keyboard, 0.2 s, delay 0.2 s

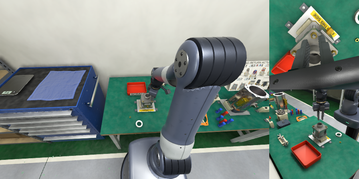R 132 582 413, 0 100 0, -43 0 -90, 20. Base. Head -3 50. Camera 753, 0 77 64, 100 0 0

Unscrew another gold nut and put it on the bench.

> f13
